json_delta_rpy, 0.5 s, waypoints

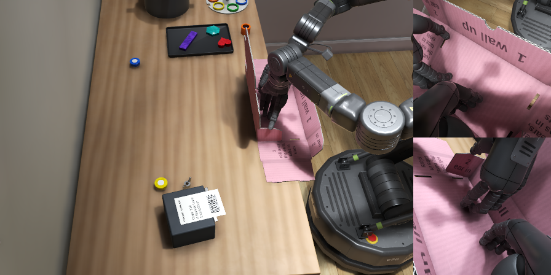R 476 -84 817, 1 1 -100, 82 58 1, 72, tips 15 4 124, 21 90 126, 4 91 125, -12 91 122, -28 92 108. L 524 65 848, 26 50 -82, 24 79 56, 96, tips 14 9 124, 21 -102 126, 4 -101 125, -13 -102 122, -27 -100 105. Base. Camera 783 905 1836, -5 -62 -78, -100 7 0

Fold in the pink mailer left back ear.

{"right": {"position": {"x": -3.5, "y": -2.4, "z": -12.5}, "rotation": {"roll": -0.3, "pitch": 0.8, "yaw": 0.0}, "grip": 0.81, "thumb": {"thumb_x": -0.3, "thumb_y": -3.7, "thumb_z": -0.4}, "index": {"index_x": 0.0, "index_y": -0.1, "index_z": 0.0}, "middle": {"middle_x": 0.8, "middle_y": 3.9, "middle_z": 1.2}, "ring": {"ring_x": 0.0, "ring_y": -0.2, "ring_z": 0.0}, "little": {"little_x": 0.0, "little_y": 0.4, "little_z": -0.2}}, "left": {"position": {"x": -2.9, "y": 0.0, "z": -8.7}, "rotation": {"roll": 0.0, "pitch": -0.6, "yaw": 0.2}, "grip": 0.98, "thumb": {"thumb_x": 2.0, "thumb_y": -2.2, "thumb_z": 0.8}, "index": {"index_x": 0.3, "index_y": -1.8, "index_z": -0.4}, "middle": {"middle_x": 0.0, "middle_y": -0.2, "middle_z": 0.0}, "ring": {"ring_x": 0.0, "ring_y": 1.0, "ring_z": 0.0}, "little": {"little_x": -1.0, "little_y": 0.0, "little_z": 0.0}}}
